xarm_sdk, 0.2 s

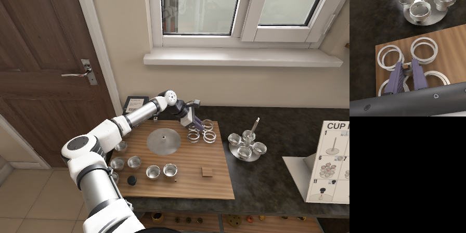R 746 -285 63, -20 -68 -71, -96 29 0, 18. Base. Head -15 43. Camera 250 -22 635, 71 -19 -68, -26 -97 0
arm.set_servo_cartesian([745.7, -285.3, 63.0, -179.7, -44.9, -106.9])
arm.set_gripper_position(138)
base.move(0.0, 0.0, 0.0)
head.move(-15.1, 42.9)

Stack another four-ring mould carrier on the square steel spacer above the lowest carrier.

arm.set_servo_cartesian([745.7, -285.3, 75.0, -179.6, -44.8, -106.9])
arm.set_gripper_position(0)
base.move(-0.1, -0.1, 0.0)
